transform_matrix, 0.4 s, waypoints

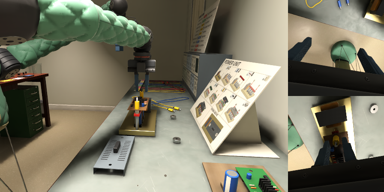R 802 80 941, 0 0 -100, 100 -5 0, 28. L 672 315 1104, 0 0 -100, 0 -100 0, 110. Camera 841 -711 1107, -4 97 -24, 100 4 1
right matrix: 0.049 0.999 0.001 0.802 0.999 -0.049 0.004 0.080 0.005 0.001 -1.000 0.941; gripper: 0.028
left matrix: 1.000 0.000 -0.003 0.672 0.000 -1.000 0.000 0.315 -0.003 0.000 -1.000 1.104; gripper: 0.110

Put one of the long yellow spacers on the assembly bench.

right matrix: 0.050 0.999 0.002 0.801 0.999 -0.050 0.004 0.079 0.005 0.002 -1.000 0.924
left matrix: 1.000 0.000 -0.002 0.672 0.000 -1.000 0.001 0.314 -0.002 -0.001 -1.000 1.105
